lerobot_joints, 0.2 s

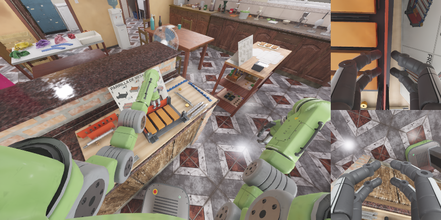R joints 36 -7 91 31 114 155 -83, 440 -460 1112, 0 0 -100, -94 33 0, 16, tips 18 -16 147, 18 16 147, -18 16 147, -18 -16 147. L joints -1 31 47 21 44 -126 -90, 644 192 1035, -2 0 -100, 71 70 -1, 16, tips 18 16 146, 18 -16 147, -18 -16 147, -18 16 147. Torso joints 828. Base. Camera 109 12 1669, 62 11 -78, 17 -99 0
{"right_j1.pos": 36.4, "right_j2.pos": -6.6, "right_j3.pos": 90.8, "right_j4.pos": 31.4, "right_j5.pos": 114.1, "right_j6.pos": 155.0, "right_j7.pos": -82.9, "right_grip.pos": 13, "right_thumb_x.pos": 18.4, "right_thumb_y.pos": -16.1, "right_thumb_z.pos": 146.8, "right_index_x.pos": 18.4, "right_index_y.pos": 15.8, "right_index_z.pos": 146.7, "right_middle_x.pos": -18.4, "right_middle_y.pos": 15.8, "right_middle_z.pos": 146.5, "right_ring_x.pos": -18.4, "right_ring_y.pos": -15.9, "right_ring_z.pos": 146.6, "left_j1.pos": -0.6, "left_j2.pos": 31.2, "left_j3.pos": 47.1, "left_j4.pos": 21.4, "left_j5.pos": 44.1, "left_j6.pos": -125.6, "left_j7.pos": -90.4, "left_grip.pos": 13, "left_thumb_x.pos": 18.4, "left_thumb_y.pos": 16.1, "left_thumb_z.pos": 146.4, "left_index_x.pos": 18.4, "left_index_y.pos": -15.7, "left_index_z.pos": 146.6, "left_middle_x.pos": -18.4, "left_middle_y.pos": -16.1, "left_middle_z.pos": 146.6, "left_ring_x.pos": -18.4, "left_ring_y.pos": 16.1, "left_ring_z.pos": 146.9, "t1.pos": 828.2, "forward.pos": 0.0, "left.pos": 0.0, "turn_left.pos": 0.0}

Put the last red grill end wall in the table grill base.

{"right_j1.pos": 36.4, "right_j2.pos": -6.5, "right_j3.pos": 91.2, "right_j4.pos": 30.9, "right_j5.pos": 114.2, "right_j6.pos": 155.0, "right_j7.pos": -82.8, "right_grip.pos": 12, "right_thumb_x.pos": 18.4, "right_thumb_y.pos": -16.0, "right_thumb_z.pos": 146.9, "right_index_x.pos": 18.4, "right_index_y.pos": 16.1, "right_index_z.pos": 146.8, "right_middle_x.pos": -18.4, "right_middle_y.pos": 16.1, "right_middle_z.pos": 146.6, "right_ring_x.pos": -18.4, "right_ring_y.pos": -16.3, "right_ring_z.pos": 146.9, "left_j1.pos": -0.5, "left_j2.pos": 31.5, "left_j3.pos": 49.3, "left_j4.pos": 21.0, "left_j5.pos": 46.2, "left_j6.pos": -128.9, "left_j7.pos": -88.4, "left_grip.pos": 13, "left_thumb_x.pos": 18.4, "left_thumb_y.pos": 15.9, "left_thumb_z.pos": 145.8, "left_index_x.pos": 18.4, "left_index_y.pos": -16.0, "left_index_z.pos": 146.6, "left_middle_x.pos": -18.4, "left_middle_y.pos": -15.9, "left_middle_z.pos": 146.7, "left_ring_x.pos": -18.4, "left_ring_y.pos": 15.9, "left_ring_z.pos": 147.0, "t1.pos": 827.0, "forward.pos": 0.0, "left.pos": 0.0, "turn_left.pos": 0.0}
